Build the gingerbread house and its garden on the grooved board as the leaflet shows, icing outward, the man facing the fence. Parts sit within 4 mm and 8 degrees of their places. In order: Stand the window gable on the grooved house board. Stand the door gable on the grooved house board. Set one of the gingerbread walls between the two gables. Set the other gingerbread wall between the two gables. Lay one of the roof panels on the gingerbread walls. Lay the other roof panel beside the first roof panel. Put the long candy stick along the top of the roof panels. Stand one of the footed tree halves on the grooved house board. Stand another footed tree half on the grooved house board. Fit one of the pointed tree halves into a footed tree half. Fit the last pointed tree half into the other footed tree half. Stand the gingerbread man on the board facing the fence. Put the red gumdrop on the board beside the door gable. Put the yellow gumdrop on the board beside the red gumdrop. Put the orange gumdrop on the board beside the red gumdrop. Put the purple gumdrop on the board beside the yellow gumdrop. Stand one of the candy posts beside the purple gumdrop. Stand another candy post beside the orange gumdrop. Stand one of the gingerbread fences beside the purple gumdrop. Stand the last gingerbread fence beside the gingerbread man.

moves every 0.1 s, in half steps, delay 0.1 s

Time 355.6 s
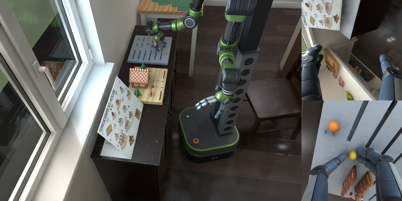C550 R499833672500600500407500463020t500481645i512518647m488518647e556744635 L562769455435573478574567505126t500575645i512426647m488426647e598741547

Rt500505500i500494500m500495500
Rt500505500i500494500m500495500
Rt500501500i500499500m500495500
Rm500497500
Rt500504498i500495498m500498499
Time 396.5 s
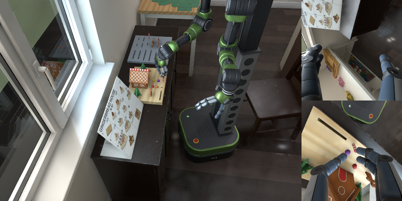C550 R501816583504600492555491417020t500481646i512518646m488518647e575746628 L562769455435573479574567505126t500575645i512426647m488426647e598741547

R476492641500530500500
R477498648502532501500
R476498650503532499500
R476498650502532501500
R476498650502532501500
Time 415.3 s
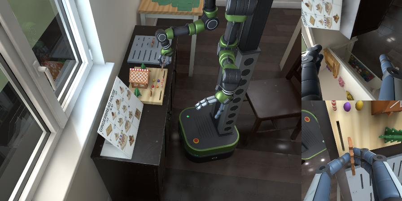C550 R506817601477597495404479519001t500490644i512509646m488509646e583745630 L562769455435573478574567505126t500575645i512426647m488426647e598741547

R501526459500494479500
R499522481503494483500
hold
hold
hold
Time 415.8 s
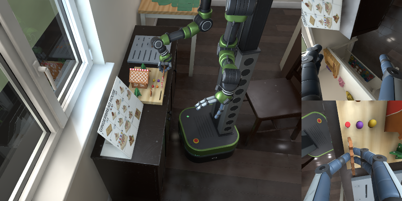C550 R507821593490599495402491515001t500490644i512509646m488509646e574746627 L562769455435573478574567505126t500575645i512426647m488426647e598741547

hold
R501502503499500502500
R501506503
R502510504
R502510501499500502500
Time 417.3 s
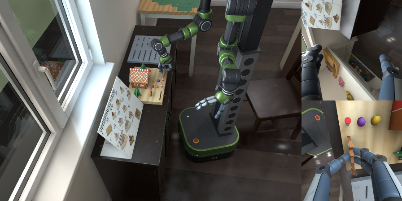C550 R507825594489599500402489515001t500490644i512509646m488509646e573746627 L562769455435573478574567505126t500575645i512426647m488426647e598741547

hold
Rt500513495i500487494m500487494
hold
hold
R503506499
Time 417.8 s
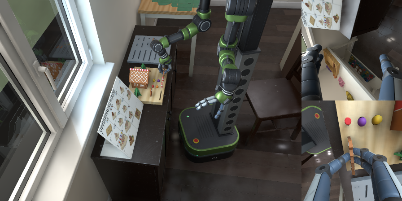C550 R507826594490600501402490514001t500490645i512509646m488509646e572746626 L562769455435573478574567505126t500575645i512426647m488426647e598741547

R501512498
R501514498
R501512498t500510496i500491496m500490496
R501508498t500503499i500497499m500497499
Rt500499500i500501500m500501500
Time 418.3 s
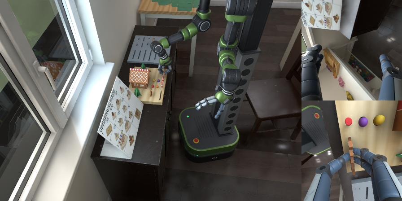C550 R507828594490600501402490514002t500490645i512509646m488509646e572745626 L562769455435573478574567505126t500575645i512426647m488426647e598741547

Rt500498500i500502500m500502500
Rt500497500i500503500m500503500
Rt500496500i500504500m500504500
Rt500495500i500505500m500505500
hold
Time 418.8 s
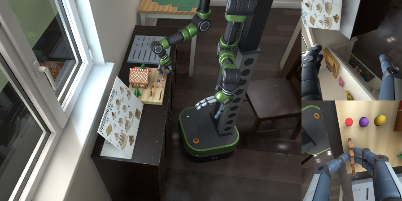C550 R507828594490600501402490514010t500485645i512513646m488513647e572745626 L562769455435573478574567505126t500575645i512426647m488426647e598741547

hold
hold
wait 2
R502482501498504508500
R503464502495506516500
R504446509492508521500
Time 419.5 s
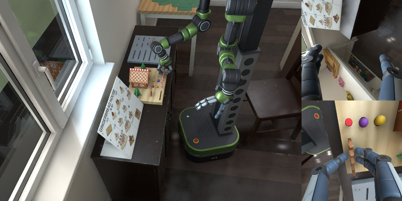C550 R507827594488599501402488515016t500483645i512516646m488516647e574746627 L562769455435573478574567505126t500575645i512426647m488426647e598741547

R501440522492506521500
R493454556496504519500
R485472590500502516500
R478488619504500514500
R475496631506500513500
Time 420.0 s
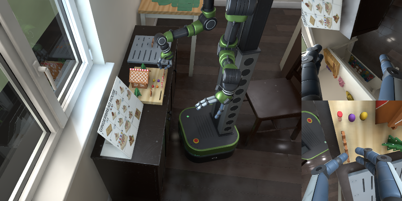C550 R505818603475597497405476519016t500483645i512516646m488516647e584745629 L562769455435573478574567505126t500575645i512426647m488426647e598741547

R474498637510498510500
R474498640511496509500
R474498640513496505500
R474498640512496503500
R474498640512496500500
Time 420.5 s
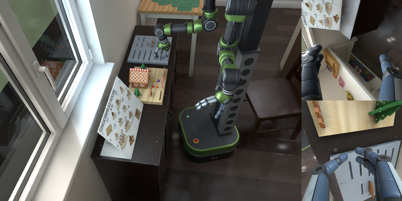C550 R498817631469595502406469516016t500483645i512516646m488516647e583745626 L562769455435573478574567505126t500575645i512426647m488426647e598741547

R472498641511496497500
R472498641511496497500
R472498641509496496500
R472498641508496493500
R472496641505498491500
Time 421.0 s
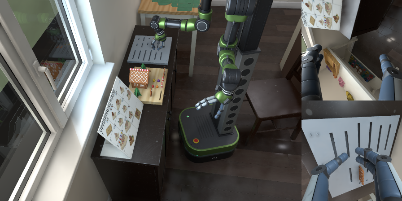C550 R493817657470595506406469512016t500483645i512516646m488516647e574746627 L562769455435573478574567505126t500575645i512426647m488426647e598741547

R472496641504498489500
R472498636500500484500
R474502617496502479500
R479508592491506476500
R489512556489506475500
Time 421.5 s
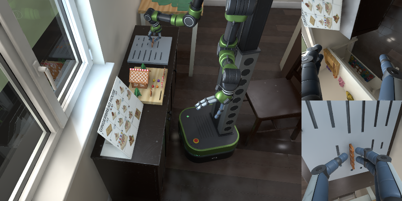C550 R486818686480598506403479511016t500483645i512516646m488516647e550741642 L562769455435573478574567505126t500575645i512426647m488426647e598741547

R496512528489506480500
R499508509492504486500
R502502501
hold
hold
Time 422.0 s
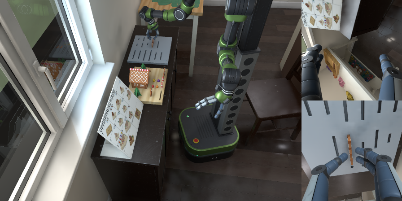C550 R485820692491600500401491515016t500483645i512516646m488516647e541737649 L562769455435573478574567505126t500575645i512426647m488426647e598741547

hold
hold
R501514498502500501500
R502528497
R502540497
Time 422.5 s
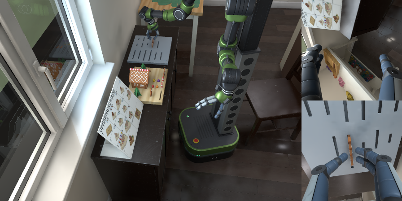C550 R485821692491600501401491515016t500483645i512516646m488516647e541737649 L562769455435573478574567505126t500575645i512426647m488426647e598741547

R502544497
R501538498
R502528497
hold
R503504499
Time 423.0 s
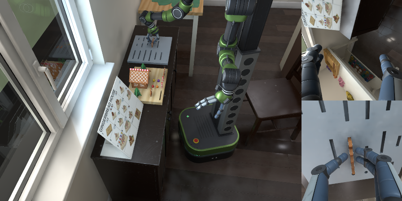C550 R485829691491600501401491515016t500483645i512516646m488516647e538735650 L562769455435573478574567505126t500575645i512426647m488426647e598741547

hold
Rt500503500i500496500m500496500
Rt500504500i500495500m500495500
Rt500504500m500495500
Rt500504500i500495500m500495500
Rt500504500i500495500m500495500
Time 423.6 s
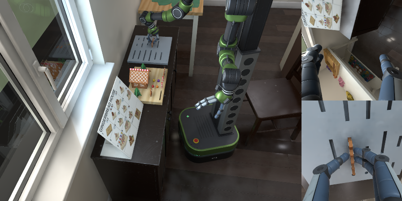C550 R485829691491600501402491515008t500486645i512512646m488511647e538735650 L562769455435573478574567505126t500575645i512426647m488426647e598741547

Rt500504500i500495500m500495500
Rt500501500i500499500m500499500
Rt500506497i500496497m500495497
Rt500512494i500491495m500491495
Rt500515492i500488494m500488494
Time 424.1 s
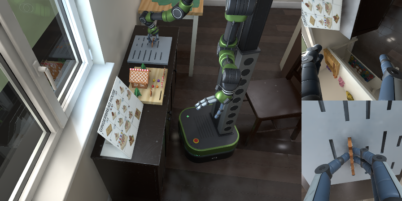C550 R485829691491600501402491515003t500489645i512509646m488509647e538735650 L562769455435573478574567505126t500575645i512426647m488426647e598741547

hold
Rm500488495
Rt500513494
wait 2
R501478498501500503500
R502460492504498505500
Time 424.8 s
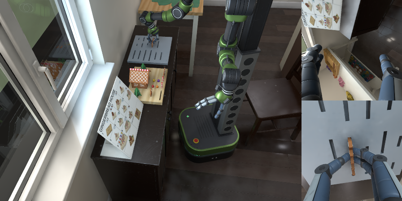C550 R485829691491600501402491515001t500490644i512509646m488509646e538736650 L562769455435573478574567505126t500575645i512426647m488426647e598741547

R506450466507496511500
R510454432512496519500
R515466393512496523500
R516474368509496524500
R517480355506498522500
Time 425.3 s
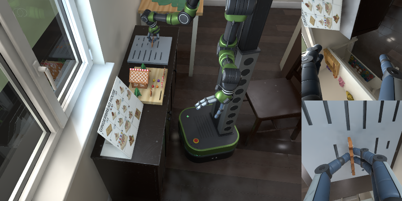C550 R486821680481598507403480512001t500490644i512509646m488508646e556743636 L562769455435573478574567505126t500575645i512426647m488426647e598741548

R516484352503500518500
R515486354500502516500
R515486354496502514500
R515486354493504512500
R513486353491504508500
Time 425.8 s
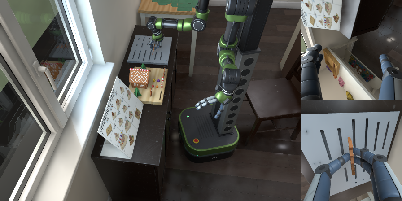C550 R489818650469595509406468512001t500490644i512509646m488508646e573746627 L562769455435573478574567505126t500575645i512426647m488426647e598741547

R513486353490506506500
R513486353489506503500
R513486353487506502500
R513486353487506499500
R513486353489504496500
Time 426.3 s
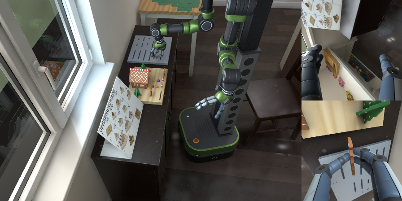C550 R492815620466594505408466518001t500490644i512509646m488508646e579745628 L562769455435573478574567505126t500575645i512426647m488426647e598741547

R513486353488504493500
R512484352489504491500
R512484352490502490500
R512484352493502489500
R512486352495500488500
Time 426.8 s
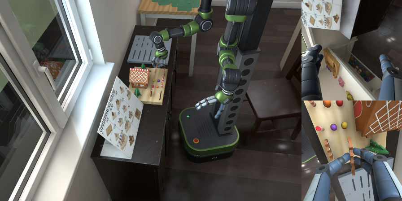C550 R495812590471596500407472522001t500490644i512509646m488508646e572746626 L562769455435573478574567505126t500575645i512426647m488426647e598741547

R512486352499500486500
R510486351500498484500
R510484351502496485500
R511488354505494484500
R510508363511490481500
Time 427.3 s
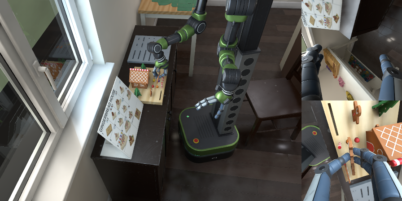C550 R497809560481598501404481521001t500490644i512509646m488508646e558743614 L562769455435573478574567505126t500575645i512426647m488426647e598741547

R509532380516488477500
R508554419513490482500
R505566459
R504558489502498497500
R502542501
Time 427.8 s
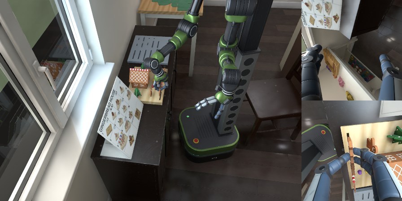C550 R499818541492599509401491514001t500490644i512509646m488508646e545736598 L562769454435573479574567505126t500575645i512426647m488426647e598741547

R502522504
Rm500487494
hold
hold
hold
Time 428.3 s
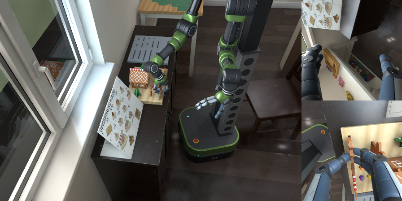C550 R499822541492599508401491514001t500490644i512509646m488508646e544735597 L562769455435573478574567505126t500575645i512426647m488426647e598741547

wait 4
R501500503
hold
hold
R501498503
hold
hold
R502500504503498502500
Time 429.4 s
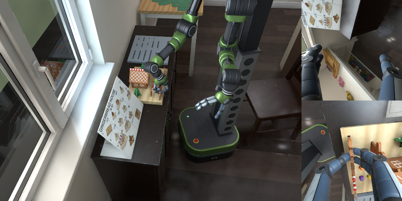C550 R499822542492599508401491514001t500490644i512509646m488508646e544735597 L562769455435573479574567505126t500575645i512426647m488426647e598741547

R502500504505498503500
R503504502
R502506501
R502508501
R501506498
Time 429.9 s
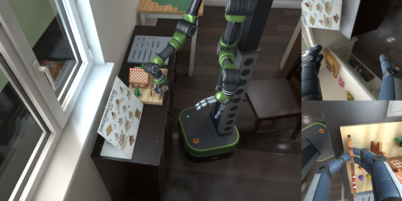C550 R499823542491599511401489513001t500490644i512509646m488508646e544735596 L562769455435573479574567505126t500575645i512426647m488426647e598741547

R500504496
R500502493
R500502496497500501500
R502502501495500501500
R502504504490500501500t500512495
